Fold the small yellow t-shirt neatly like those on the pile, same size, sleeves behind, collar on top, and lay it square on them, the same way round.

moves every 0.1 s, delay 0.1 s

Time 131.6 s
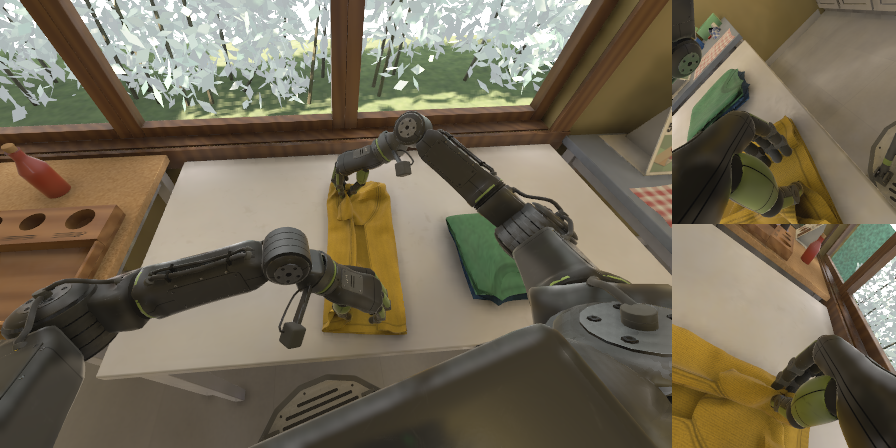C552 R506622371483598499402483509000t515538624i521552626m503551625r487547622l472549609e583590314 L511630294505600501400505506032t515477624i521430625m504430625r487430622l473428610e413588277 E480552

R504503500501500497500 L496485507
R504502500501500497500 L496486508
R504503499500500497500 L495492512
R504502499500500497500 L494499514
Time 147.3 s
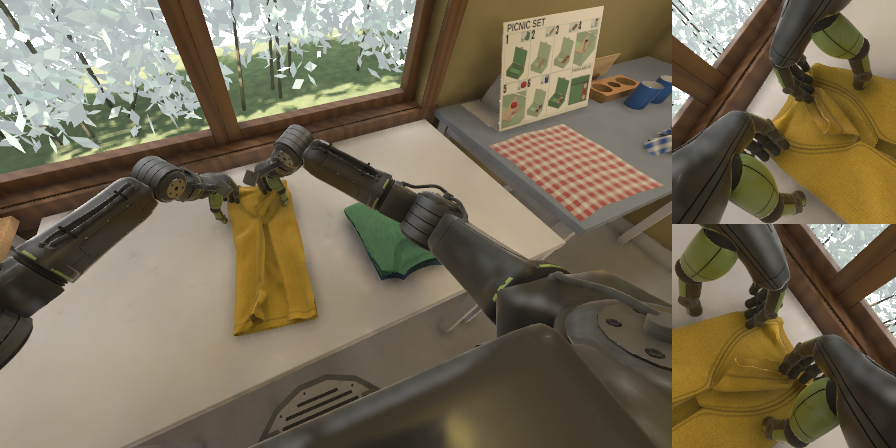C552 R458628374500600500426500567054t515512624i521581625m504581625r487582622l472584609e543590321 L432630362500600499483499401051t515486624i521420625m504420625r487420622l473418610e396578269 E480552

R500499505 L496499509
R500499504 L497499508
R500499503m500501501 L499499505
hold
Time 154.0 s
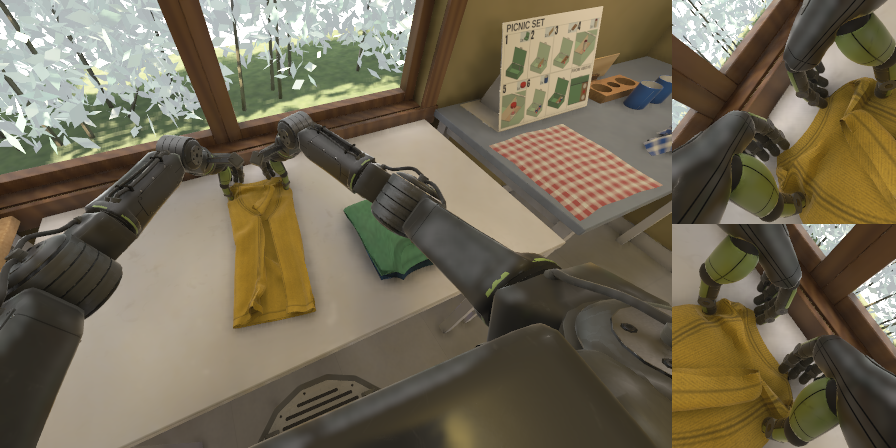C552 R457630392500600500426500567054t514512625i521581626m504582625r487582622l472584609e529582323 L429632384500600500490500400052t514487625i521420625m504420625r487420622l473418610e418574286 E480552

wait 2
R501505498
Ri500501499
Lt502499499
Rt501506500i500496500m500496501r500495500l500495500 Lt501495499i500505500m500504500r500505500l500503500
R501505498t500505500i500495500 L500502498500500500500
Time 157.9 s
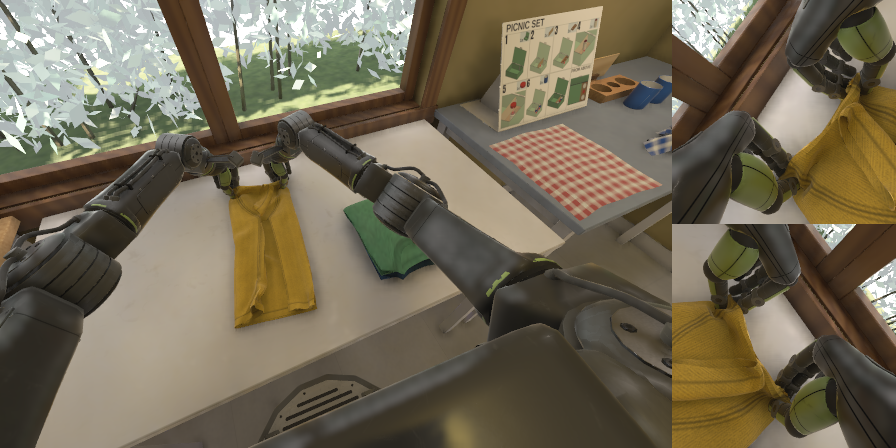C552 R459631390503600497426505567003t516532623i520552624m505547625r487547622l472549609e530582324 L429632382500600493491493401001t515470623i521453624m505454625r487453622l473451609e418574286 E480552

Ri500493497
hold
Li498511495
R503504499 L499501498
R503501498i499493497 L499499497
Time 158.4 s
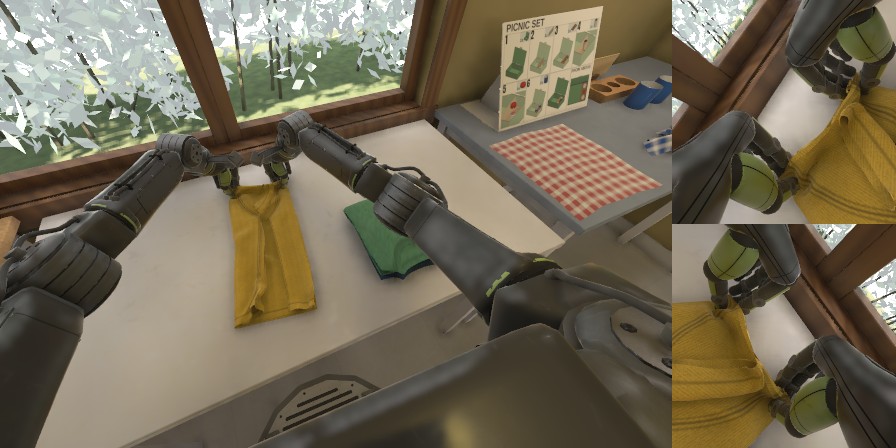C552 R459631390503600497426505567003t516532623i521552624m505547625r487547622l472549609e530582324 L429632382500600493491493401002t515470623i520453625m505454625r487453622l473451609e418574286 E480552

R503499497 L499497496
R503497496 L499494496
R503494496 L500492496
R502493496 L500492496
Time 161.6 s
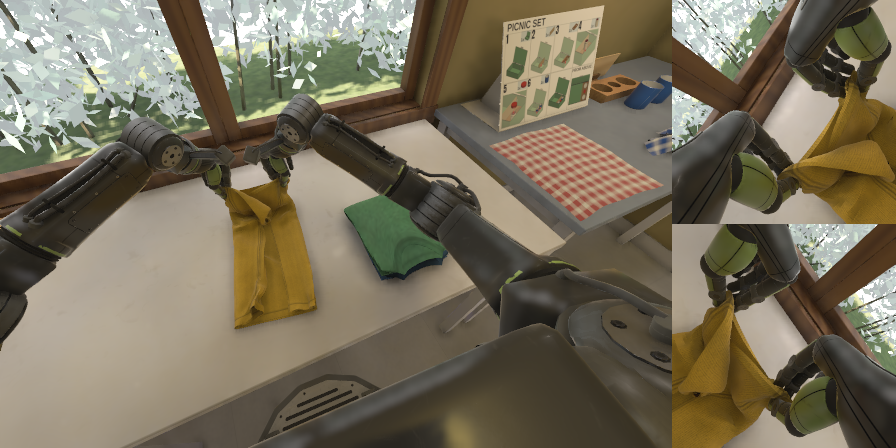C552 R465612371503600502427501568002t516533623i521552624m505548626r487547622l472549609e547587323 L435613363498600498489498401001t514469623i518452625m505453625r487453622l473451609e396571272 E480552

R503488488500499500500 L504488488
R503487489500498500500 L503488489500502500500
R503487488 L504488488
R504486486 L504487486
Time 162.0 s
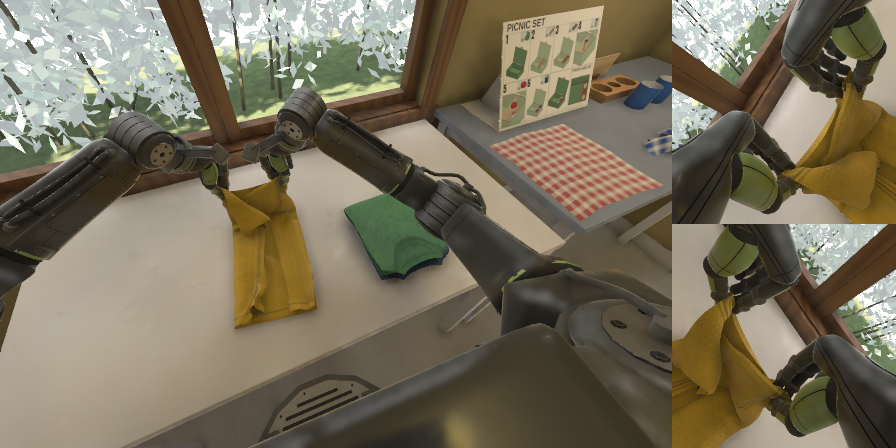C552 R466606367502600502425500566002t516533623i521552624m505548626r487547622l472549609e549586324 L436608358498600499486498401001t514469623i518452625m505453625r487453622l473451609e393569270 E480552

R504485484501500500500 L504485485500501501500
R504485484501501500500 L504485484
R505485485 L504485484
R505485485 L504486485501500500500
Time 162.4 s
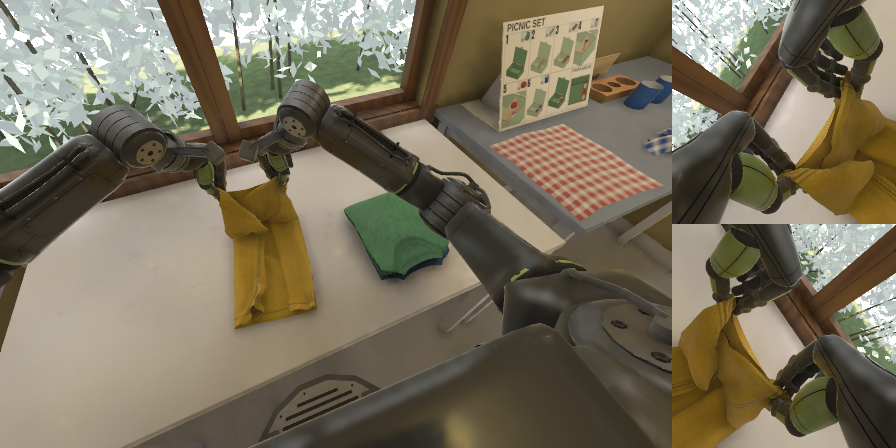C552 R467601360502600503426499567002t517533623i521552624m505548626r487547622l472549609e551586324 L438602352497600499485499401001t514469623i518452625m505454625r487453622l473451609e390567268 E480552

R504487484501500500500 L505487484
R505489481502501500500 L505489481501501500500
R506490479502501500500 L505490480502501500500
R505490479502500500500e505498501 L505491479502501501500
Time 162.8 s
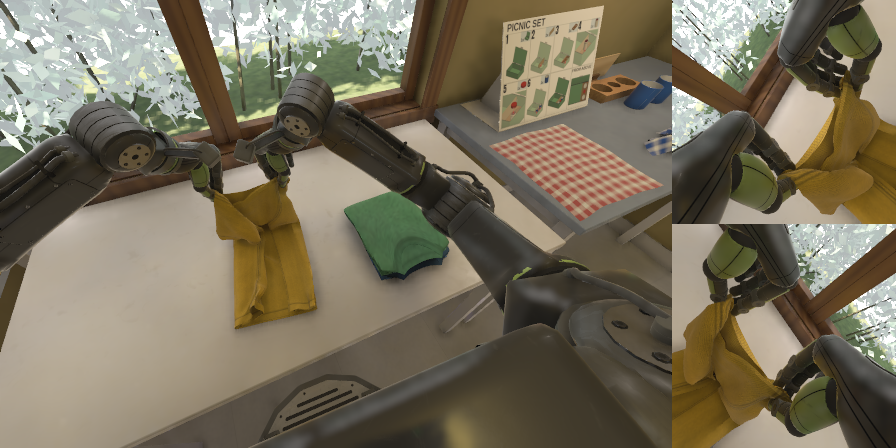C552 R469595353501600505426498568002t516533623i521552624m505548626r487547622l472549609e553585325 L440597345497600501484501401001t514469623i518452625m505454625r487453622l473451609e387566265 E480552

R505494481502500500500 L505494481502501501500
R505501483502500500500 L504500484502500501500
R504507485502500501500 L504506485502500501500
R504508486503500501500 L504509485502500501500e494504490
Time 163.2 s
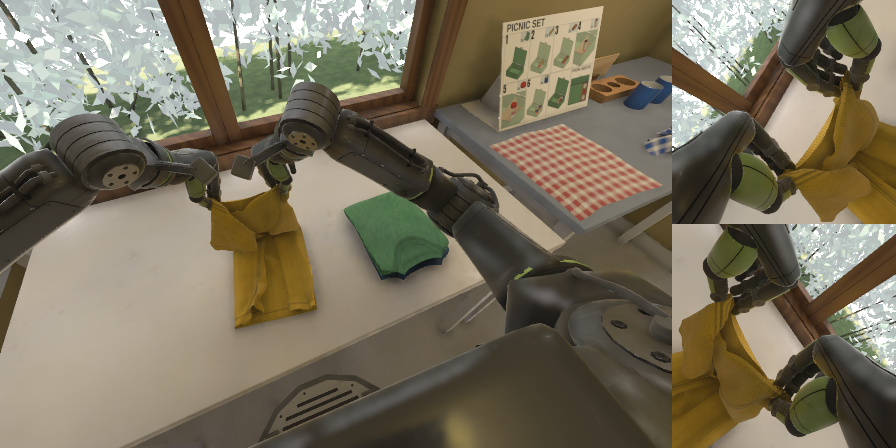C552 R471593345501600508426495568002t516533623i521552624m505548626r487547622l472549609e555586324 L442595338496600505483504401001t514469623i518452625m505453625r487453622l473451609e384566261 E480552

R504508485503500500500 L504509486503501500500e495504490
R504508485503501500500 L503508486503501500500e495504490
R504509486502501501500 L503508485502500501500e496506491
R504508486502500501500 L504508485502500501500e497507492
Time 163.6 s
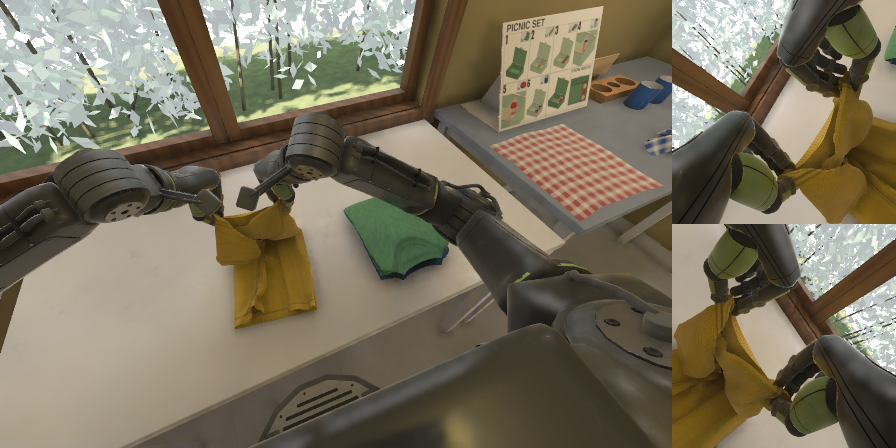C552 R473597339500599512427491568002t516533623i521552624m505548626r487547622l472549609e557590322 L443599332495599509483508402001t514469623i518452625m505453625r487453622l473451609e382568257 E480552

R504506488502500500500 L504507489502500501500
L502503494
R501500498
hold
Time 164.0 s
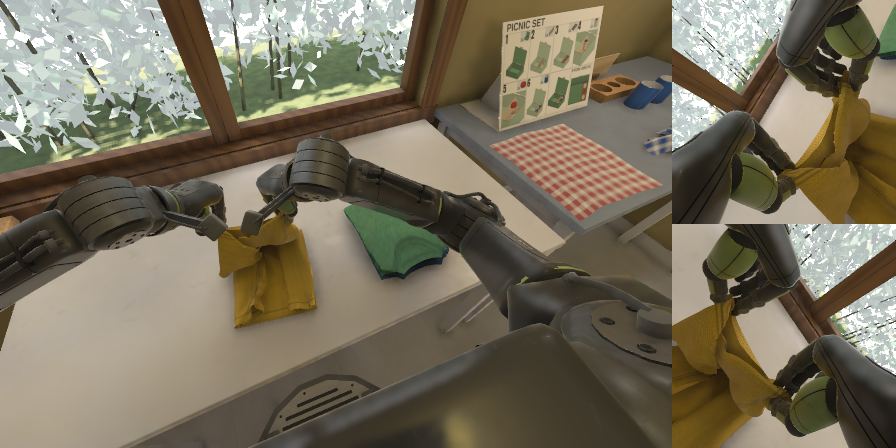C552 R474600335499599515427489568002t516533623i521552624m505548626r487547622l472549609e559592321 L444602328494599512483511402001t514469623i518452625m505453625r487453622l473451609e381570254 E480552

hold
hold
R500499500 L500499500
R500499501 L500499501 B498500500
R500499503 L499499502 B497500500
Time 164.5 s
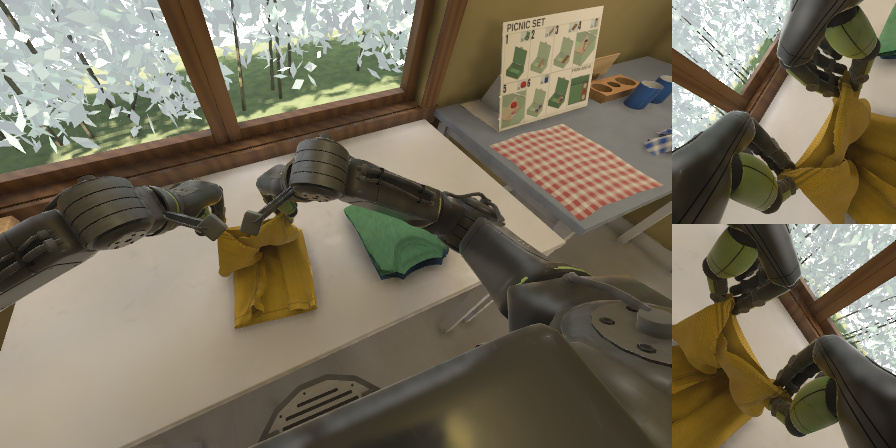C552 R474600335499599515427489568002t516533623i521552624m505548626r487547622l472549609e559592321 L444602328494599512483510402001t514469623i518452625m505453625r487453622l473451609e381570254 E480552

R500498503 L499498503 B496500500
R499499504 L499499504 B495500500
R498499505 L499499505 B493500500
R498499506 L498499506 B492500500
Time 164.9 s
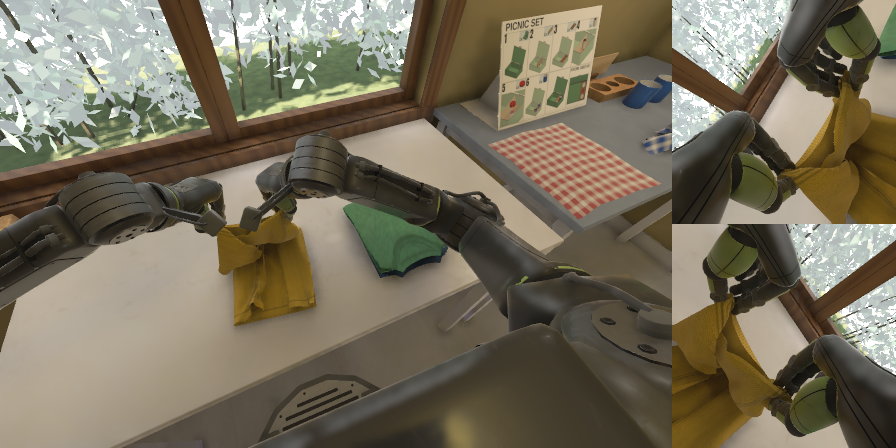C552 R473600337499599515427489568002t516533623i521552624m505548626r487547622l472549609e558592321 L443602330494599512483510402001t514469623i518452625m505453626r487453622l473451609e381570255 E480552

R498498507 L497498507 B492500500
R498499508 L497499508 B491500500
R498499509 L497499510 B490500500
R497499510 L497499510 B488500500
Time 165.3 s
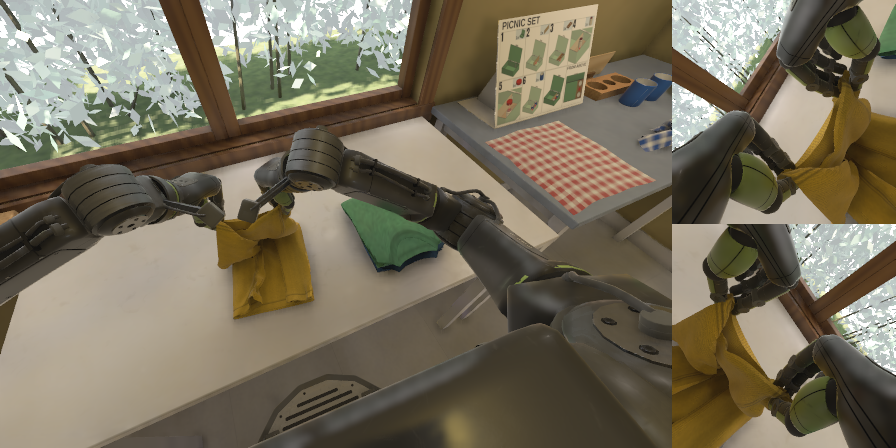C552 R472600340499599515427490568002t516533623i521552624m505548626r487547622l472549609e558591321 L442602333494599511483510402001t514469623i518452625m505453626r487453622l473451609e382570256 E480552

R497499511 L496498510 B488500500
R497499511 L496498510 B487500500
R496499512 L496499512 B486500500
R496499513 L496499513 B486500500
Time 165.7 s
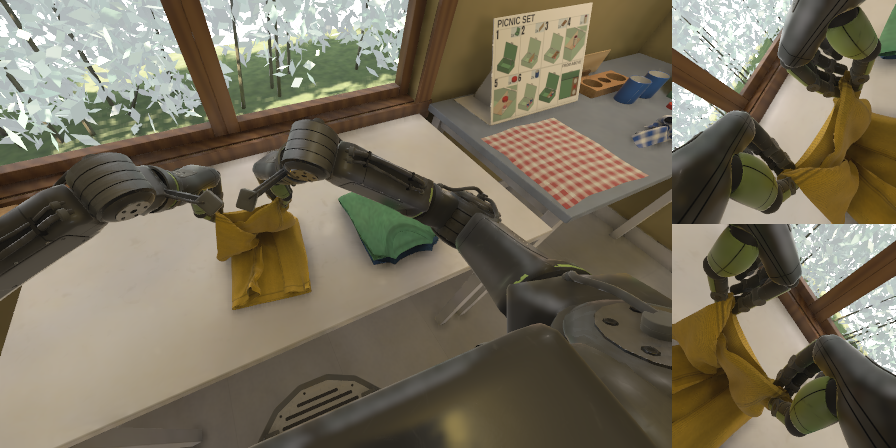C552 R470600345499599515427490568002t516533623i521552624m505548626r487547622l472549609e557590322 L440602338494599511482510402001t514469623i518452625m505453626r487453622l473451609e383570258 E480552

R496498513 L495499513 B485500500
R496498514 L495499514 B484500500
R496499514 L495498514 B484500500
R496499514 L495498514501500500500 B484500500
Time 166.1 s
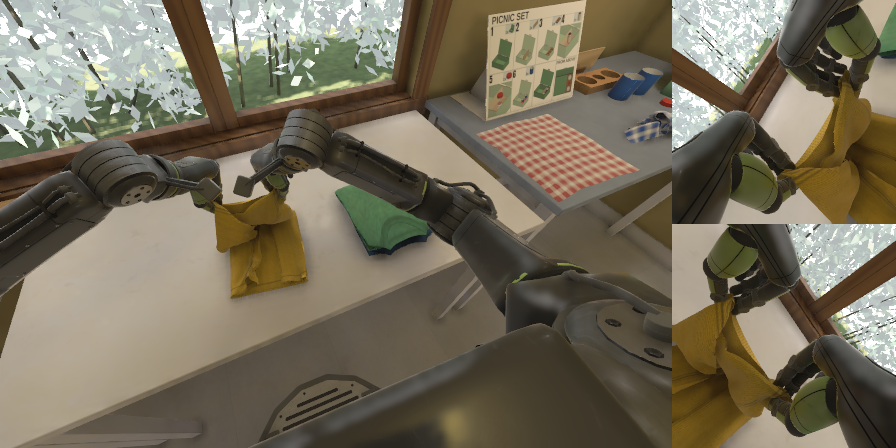C552 R468600352499599515427490568002t516533623i521552624m505548626r487547622l472549609e555589323 L438602344494599511482510402001t514469623i518452625m505453626r487453622l473451609e385570260 E480552

R495499515 L495499515 B484500500
R495499515 L495499515e504496507 B484500500
R495499515 L495498515 B483500500
R496499514 L495499514 B483500500
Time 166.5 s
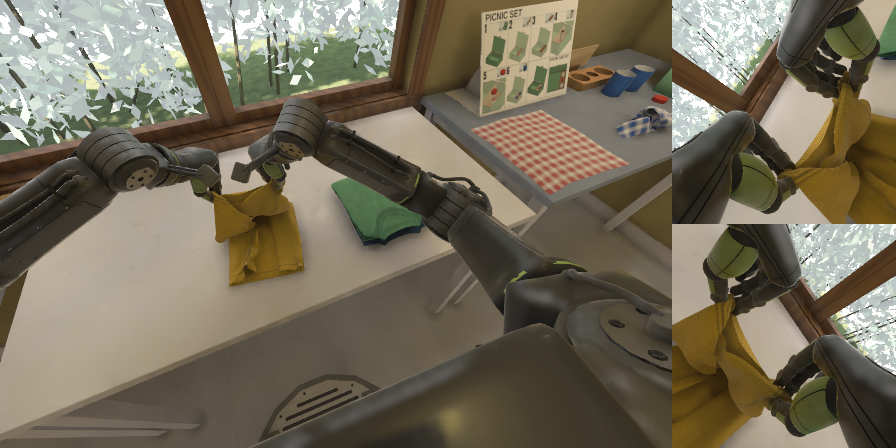C552 R465600359499599515427490568002t516533623i521552624m505548626r487547622l472549609e552587324 L436602351494599512482510402001t514469623i518452625m505453626r487453622l473451609e386569263 E480552

R496499514 L495499514 B483500500
R495499515 L495498515 B483500500
R495499515 L494499515 B484500500
R496499514 L495499514 B484500500
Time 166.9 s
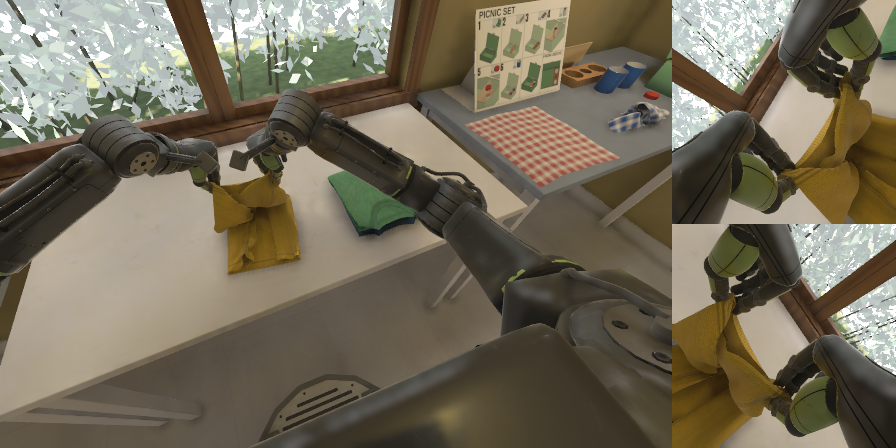C552 R463600365499599515427490568002t516533623i521552624m505548626r487547622l472549609e549586325 L433602358494599511482510402001t514469623i518452625m505453626r487453622l473451609e389568266 E480552

R496499514 L495499514 B484500500
R496498513 L495498513 B485500500
R496498512 L495498512 B485500500
R496499512 L495499513 B486500500
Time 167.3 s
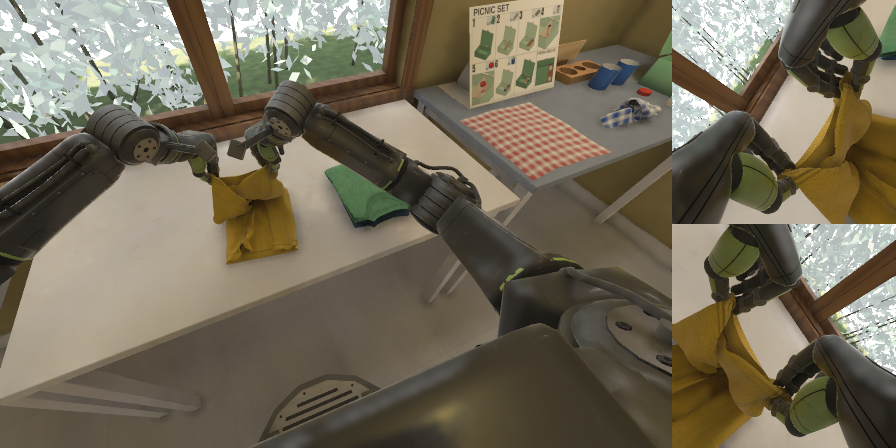C552 R461600371500599515427490568002t516533623i521552624m505548626r487547622l472549609e546584325 L431602364494599511482510402001t514469623i518452625m505453626r487453622l473451609e392568269 E480552

R497499512 L496499512 B487500500
R497499511 L496499511 B487500500
R497499510 L497499510 B488500500
R497498509 L497498509 B489500500
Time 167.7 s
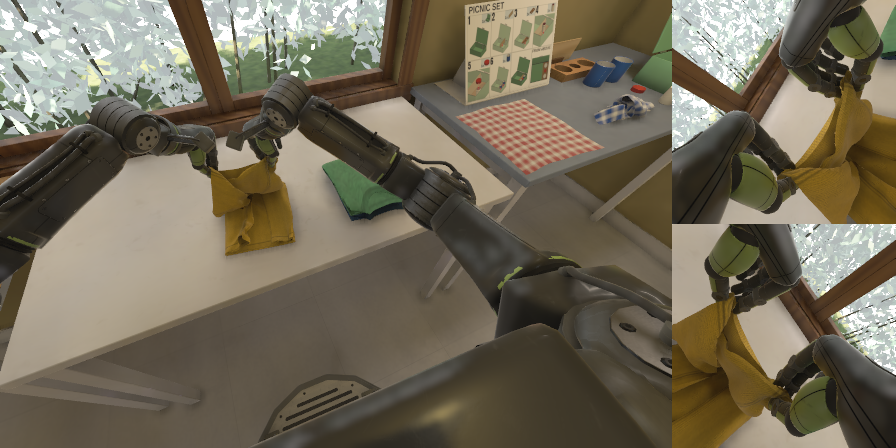C552 R459600377500599515427490568002t516533623i521552624m505548626r487547622l472549609e543582326 L429602370494599511482510402001t514469623i518452625m505453626r487453622l473451609e395567272 E480552

R497499509 L497498508 B490500500
R498499508 L497499507 B491500500
R499499506 L497499507 B492500500
R499499505 L498499506 B493500500
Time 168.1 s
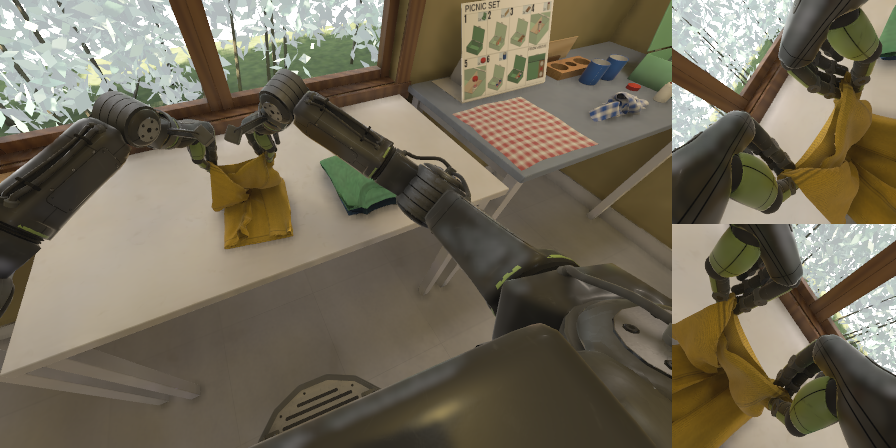C552 R457600382499599515427489568002t516533623i521552624m505548626r487547622l472549609e540580326 L427602374494599512482510402001t514469623i518452625m505453626r487453622l473451609e397566275 E480552

R499499505 L499498504 B494500500
R499498504 L499499503 B495500500
R499498502 L499499502 B496500500
R500499501 L499499501
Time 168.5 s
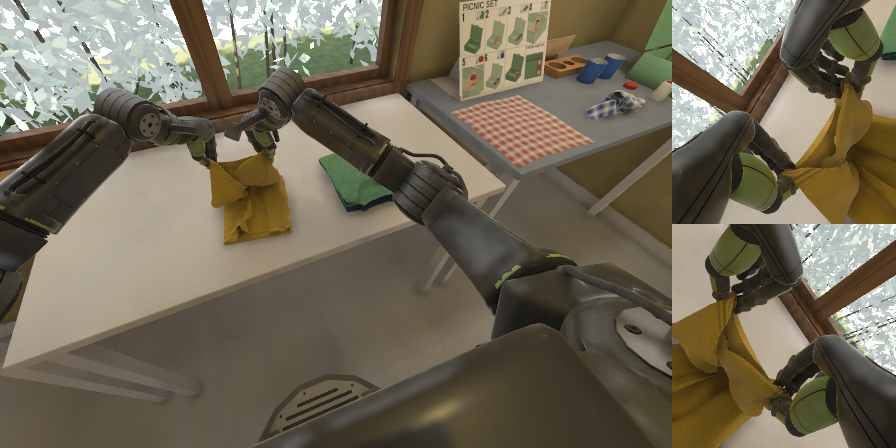C552 R456600384500599515427489568002t516533623i521552624m505548626r487547622l472549609e539579326 L426602377494599512482510402001t514469623i518452625m505453626r487453622l473451609e399566276 E480552

hold
hold
L501499500
hold
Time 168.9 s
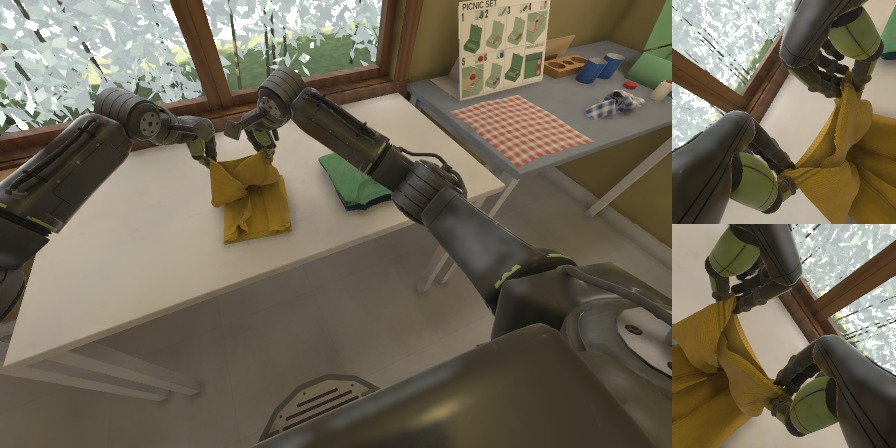C552 R456600385499599515427489568002t516533623i521553624m505548626r487547622l472549609e538578326 L426602377494599512482510402001t514469623i518452625m505453626r487453622l473451609e399566276 E480552

R501498499
L500498498
hold
hold
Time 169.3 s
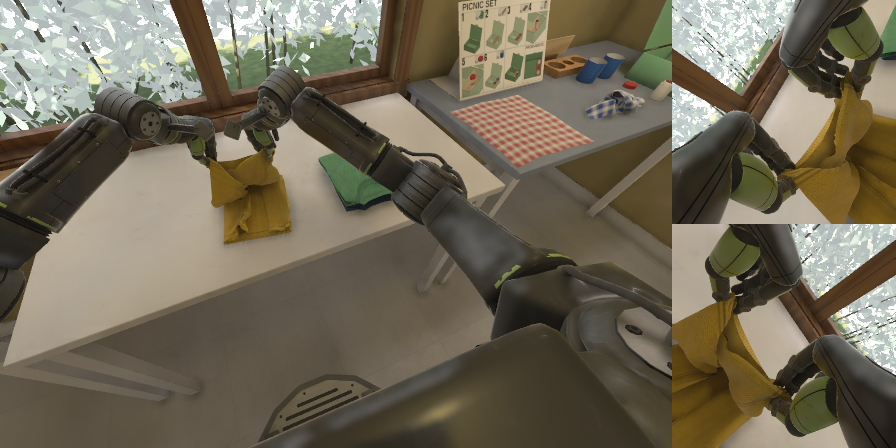C552 R456600385499599515427489568002t516533623i521553624m505548626r487547622l472549609e538578326 L426602377494599512482510402001t514469623i518452625m505453626r487453622l473451609e399566277 E480552

hold
R504498498501498500500 L504498496501498500500
R506498498501496500500 L508498494501496500500
R507498498501495501500 L509499493501495501500
R508498498501496501500 L508498493501495501500
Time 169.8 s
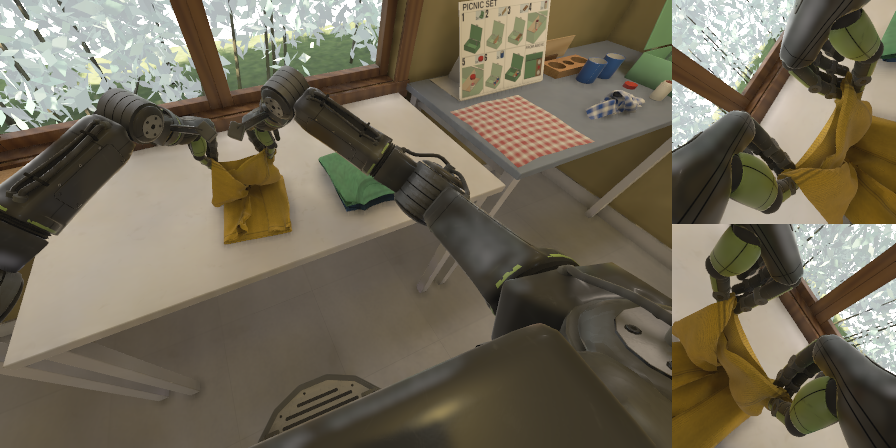C552 R457600384499599516425489566002t516533623i521552624m505548626r487547622l472549609e540579326 L428602376494599513485511402001t514469623i518452625m505453626r487453622l473451609e399566276 E480552

R508498498501496501500 L508498493501496500500
R507498498501495501500 L508498493501496500500
R507499498501495500500 L508499493501495501500
R507498498502495500500 L509498493501495501500
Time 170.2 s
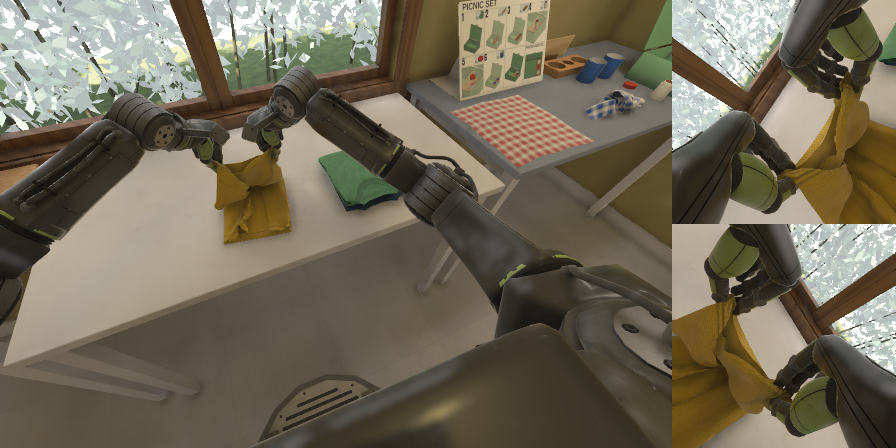C552 R460600384496598517421487560002t517533623i521553624m505548626r487547622l472549609e544580326 L431601374492599514492513401001t514469623i518452625m505453626r487453622l473451609e398567275 E480552

R507498498502496500500t500515495 L509498493501496500500
R507498498501496501500 L508498493501496500500
R507498498501495501500 L508499493501495501500
R507498498501495500500 L509499493501496501500
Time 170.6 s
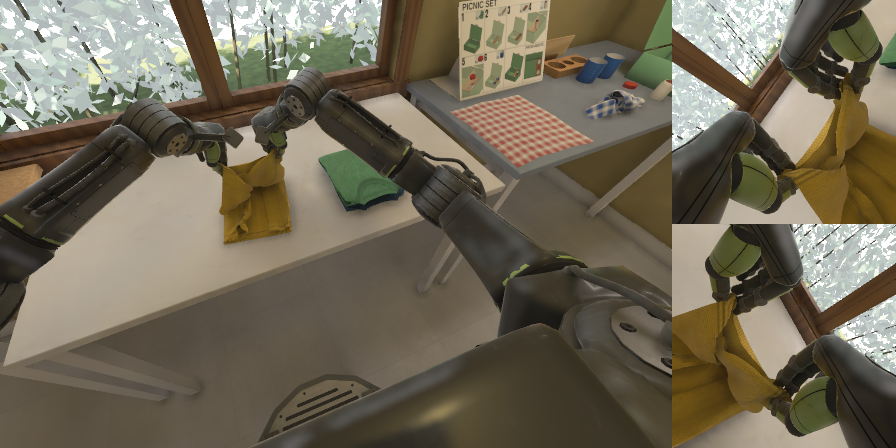C552 R463599383495598520417485554002t517534623i521553625m505548626r487547622l472549609e548581326 L435601371491598515499515401001t514469623i518452625m505453626r487453622l473451609e398568275 E480552

R507498498501496500500 L509499493501496501500
R506498497501496501500 L507498494501496500500
R504499498 L505498496501497500500
R502499499500499500500
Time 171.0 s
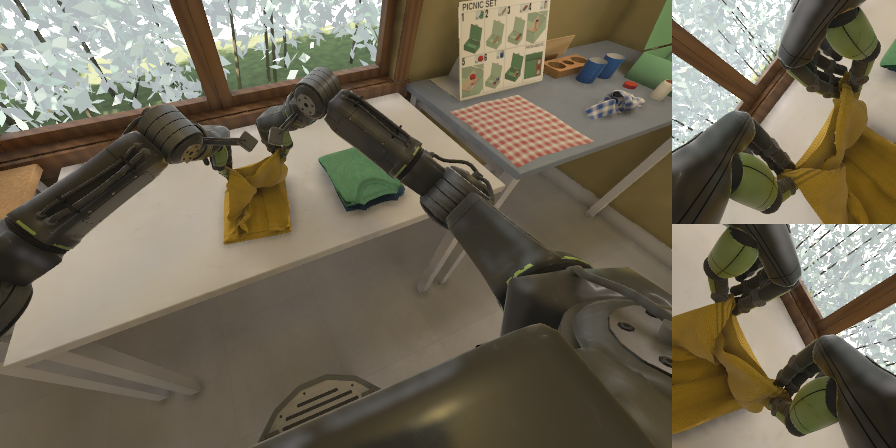C552 R465599383493598521414483548002t517534623i521553625m505548626r487547622l472549609e551582326 L438601369489598516505517402001t514469623i518452625m505453626r487453622l473451609e399569276 E480552

hold
hold
hold
hold
R501504498501500500500 L501504497
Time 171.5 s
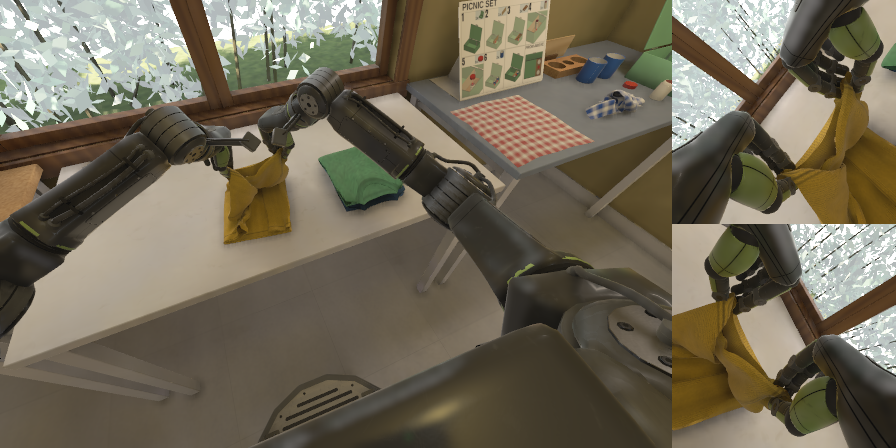C552 R466599383493598521414483547002t517534623i521553625m505548626r487547622l472549609e552582326 L439601369488598516506517402001t514469623i518452625m505453626r487453622l473451609e399569276 E480552

R502509497 L502509496
R503511496501500501500 L502511496501500501500
R503511496502500501500 L502510497502500501500
R503510497 L502511496e498503497
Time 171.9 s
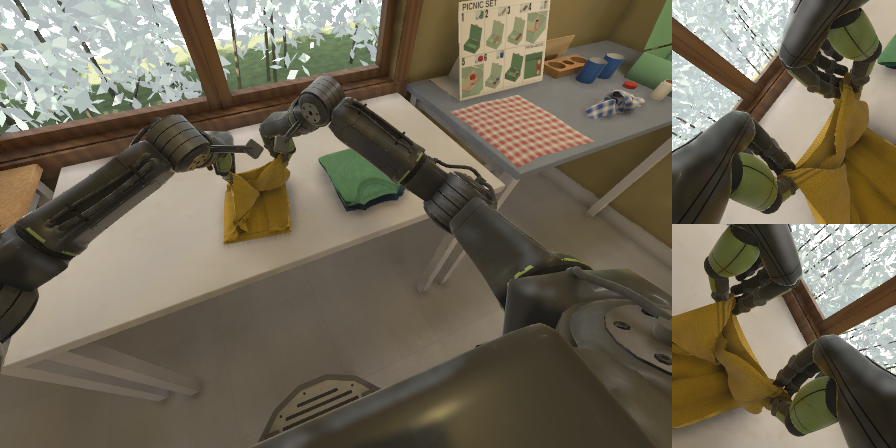C552 R466603382492597522414482547002t517534623i521553625m505548626r487547622l472549609e553584325 L439604368488598517506518402001t514469623i518452625m505453626r487453622l473451609e399571275 E480552

R502510496501500501500 L501511496501500501500e499505497
R501509495502501501500 L500508495502501501500e498506496
R501509493503501501500 L501508493503501501500
R501508492503501501500 L500508493503501502500
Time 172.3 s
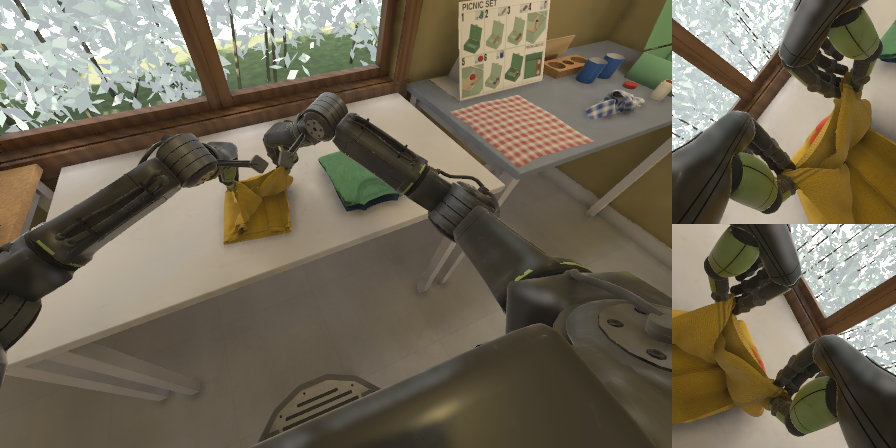C552 R467608381491597524414480547002t517534623i521553625m505548626r487547622l472549609e556588323 L440609366487597520505520402001t514469623i518452625m505453626r487453622l473451609e398574273 E480552

R502508492503502501500 L500508493502502502500
R502508492503502501500 L499508493503502501500
R501508491503502501500 L499508493503502501500
R498507489503503502500 L497507492503503501500
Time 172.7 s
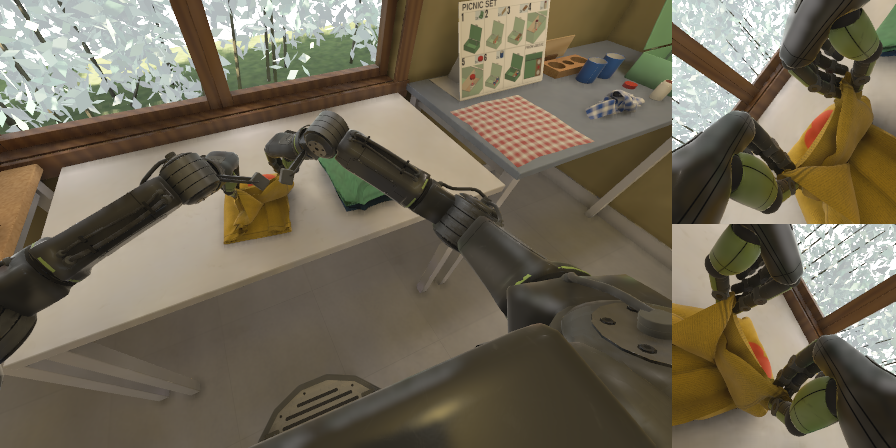C552 R467612378490595529416476548002t517534623i521553625m505548626r487547622l472549609e558592320 L440613364485596524502525403001t514469623i518452625m505453626r487453622l473451609e396577270 E480552

R497506487504504502500 L495507491504504502500
R496507486504505501500 L493507491505504502500
R496507486504505501500 L494507491504505502500
R496507485505505501500 L494507491504506502500
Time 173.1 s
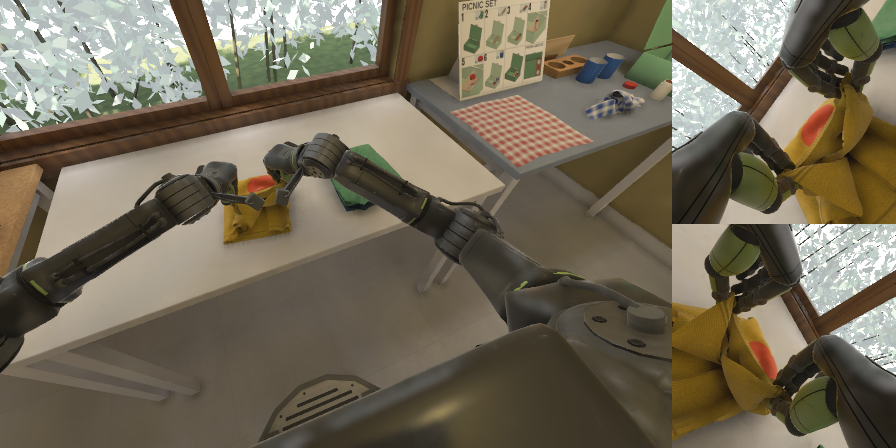C552 R466615373489593534419471552002t517534623i521553625m505548626r487547622l472549609e559598317 L438617361484594531496531405001t514469623i518452625m505453626r487453622l473451609e393580265 E480552

R497507486505505501500 L494506491504505501500
R497506488504504501500 L495505491504504501500
R498504490503503501500 L497503493504503501500
R498503491503503501500 L498503493503503501500
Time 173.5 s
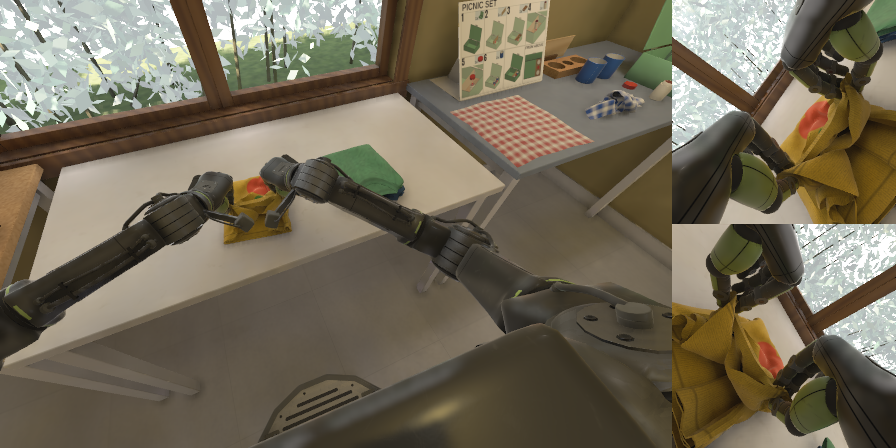C552 R464618368490591541424466555002t516534623i521553625m505548626r487547622l472549609e558603312 L435620358485591537488536407001t514469623i518452625m505453626r487453622l473451609e389582259 E480552

R499503491504503501500 L497502494503502501500
R498503491504503501500 L497503494503502501500
R498503491503502501500 L498503493504503501500
R499503492503502501500 L497503494504503501500
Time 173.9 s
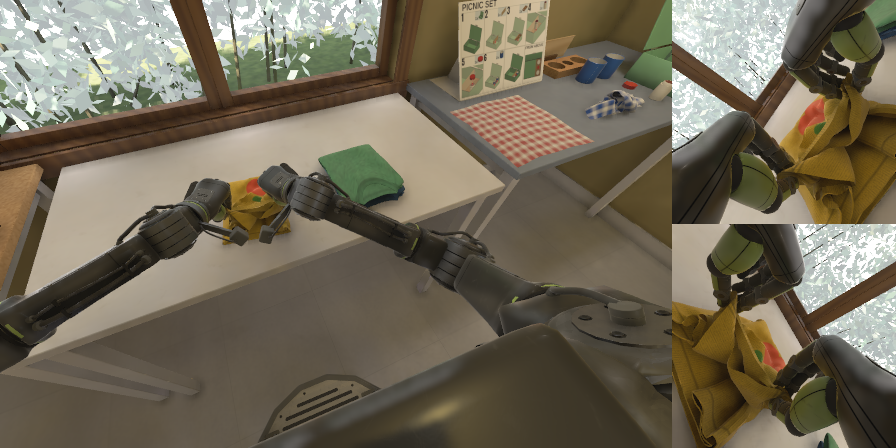C552 R463620364490588546427462557002t516534623i521553625m505548626r487547622l472549609e557607308 L434621356485589542484540410001t514468623i518452625m505453626r487453622l473451609e387584255 E480552

R499503492503502501500 L497503494503502501500
R499501495502502500500
hold
hold
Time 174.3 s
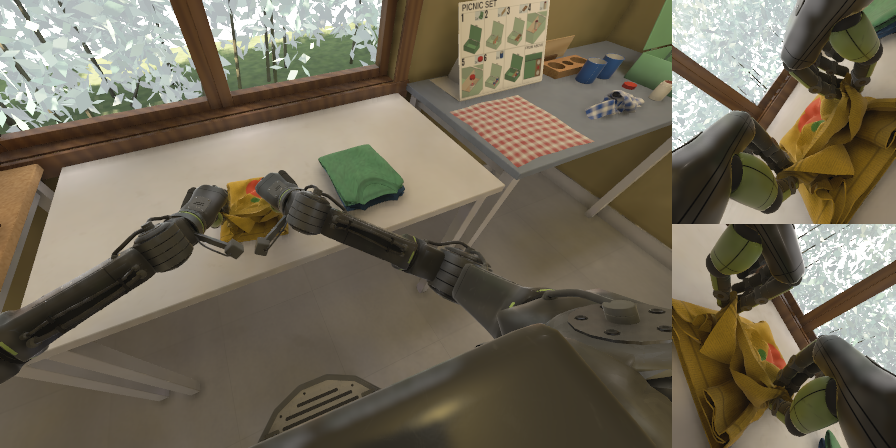C552 R463621362491586550429459558002t516534623i521553625m505548626r487547622l472549609e557610306 L433623354485587547481544412001t514468623i518452625m505453626r487453622l473451609e386585251 E480552

L500499499
R501499499 L500499499e499496502
hold
hold
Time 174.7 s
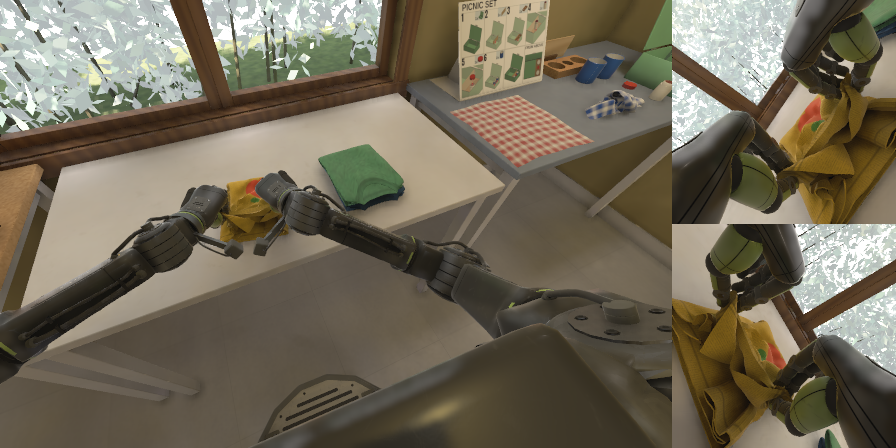C552 R463621362491586550429459558002t516534623i521553625m505548626r487547622l472549609e556610305 L433623354485587546481544412001t514468623i518452625m505453626r487453622l473451609e385585252 E480552

R501500498 L500500498
R500502496 L499501496
R500502495 L499502495
R500502495 L500502496
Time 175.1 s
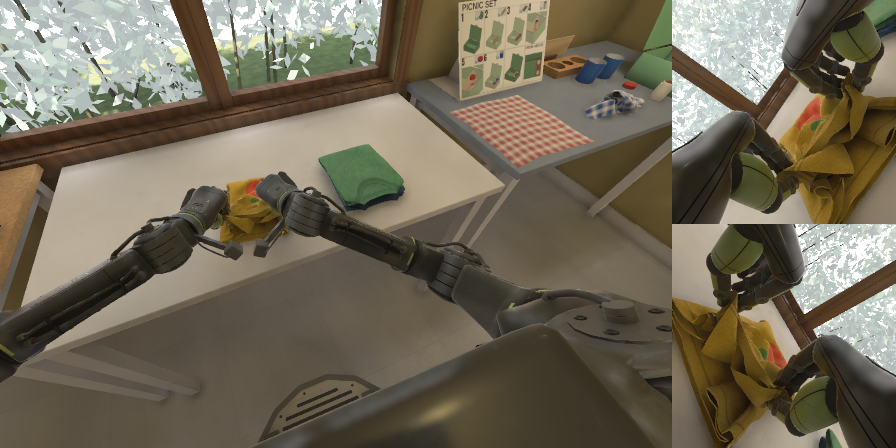C552 R463622361491586550429459558002t516534623i521553625m505548626r487547622l472549609e556611305 L433623353485587546481544412001t514468623i518452625m505453626r487453622l473451609e385584251 E480552

R500502495 L500503496500501500500
R500502496 L499503496
R500502496 L499502495
R500502496 L499501496
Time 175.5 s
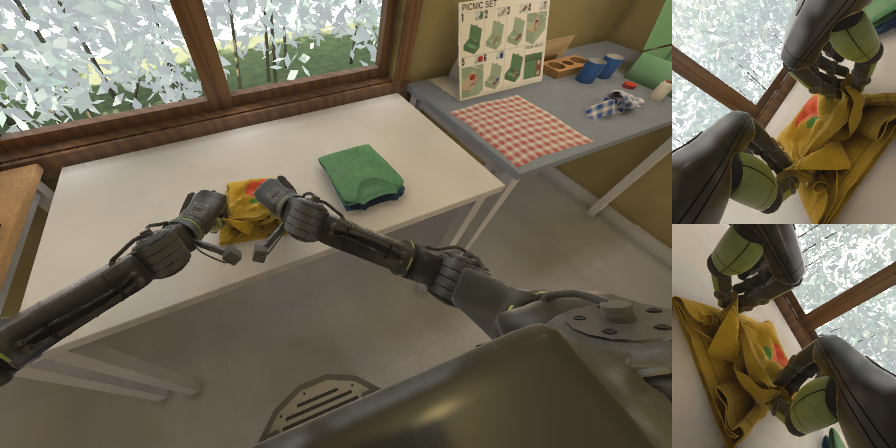C552 R462623359491586550429459558002t516534623i521553625m505548626r487547622l472549609e556611304 L433624352486587547480544412001t514468623i518452625m505453626r487453622l473451609e385585249 E480552

R500501497 L500501497
hold
R501499499500501500500
L500499500
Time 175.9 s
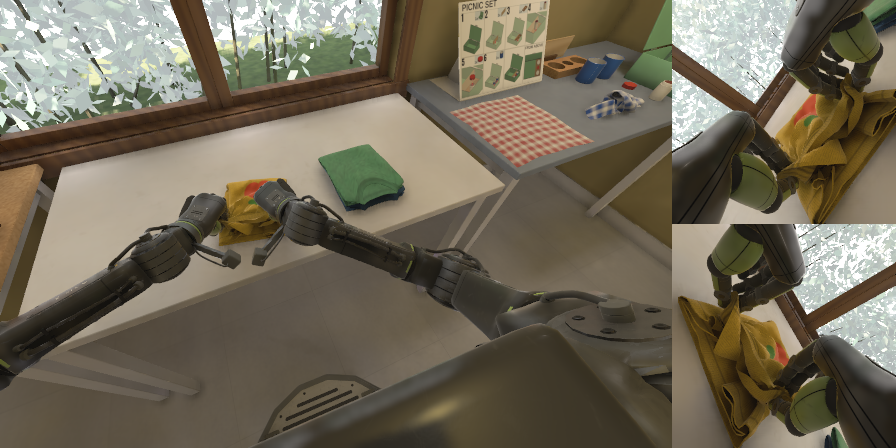C552 R462624358491586550429459558002t516534623i521553625m505548626r487547622l472549609e556612303 L432625351486587547480544412001t514468623i518452625m505453626r487453622l473451609e384586249 E480552

hold
Rm500493496
R501499499499500500500t500512496i499494497m499496497r500502500l499503500 L501499498499500500500t502485495i502509496m500503497r500497500l499497501
R502499498497500499500t499503499i500504500m499507499r500507500l498511501 L501499497497500500500t501495499i502498500m499491500r500493500l498490501
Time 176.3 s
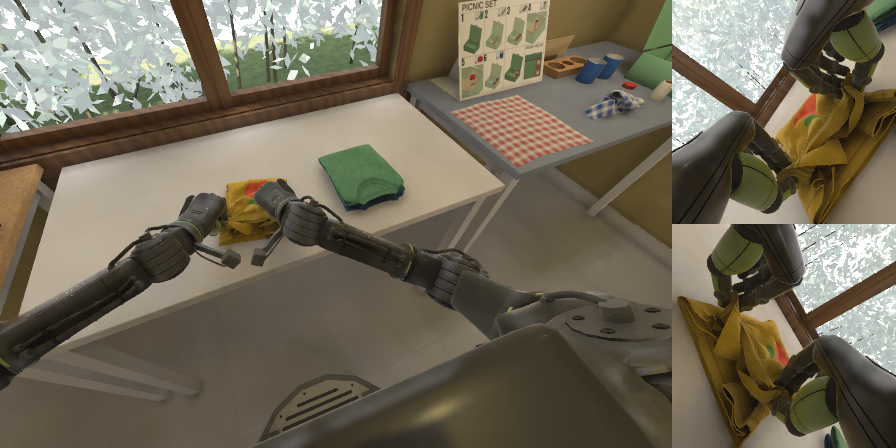C552 R462624358491586550430459558002t516534623i521553625m505548626r487547622l472549609e556612303 L432626351486587547480544412001t514468623i518452625m505453626r487453622l473451609e384585249 E480552

R502499497496500499500t499493501i500514501m499516500r499518500l499522501 L501499497496500499500t501505501i502483501m499484500r499483500l499479501
R501499497496500499500t499489502i500515501m500519500r499522501l500517500 L501498497496500499500t500509501i501481500m500483500r500481501l500483500
R501498497496500499500t499488502i500514500m500516500r501514500l501509499 L501498497496500499500t500511501i501481499m500488499r501487500l501490499
R501498497496500499500t500494501i500506500m500508500r501507500l502505499 L501498497496500499500t500506501i501490500m500491500r501491500l501494499
